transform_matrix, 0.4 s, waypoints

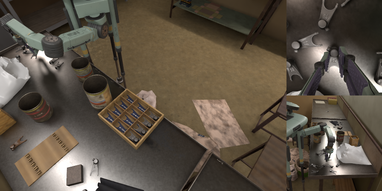R 122 -471 49, -13 6 -99, 39 92 0, 21. Base. Camera 1289 -87 840, -53 20 -82, 37 93 -1
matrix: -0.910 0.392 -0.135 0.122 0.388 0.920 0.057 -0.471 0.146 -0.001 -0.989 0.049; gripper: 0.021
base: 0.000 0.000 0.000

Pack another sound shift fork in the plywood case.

matrix: -0.969 0.216 -0.122 0.151 0.210 0.976 0.059 -0.461 0.132 0.031 -0.991 0.093; gripper: 0.015
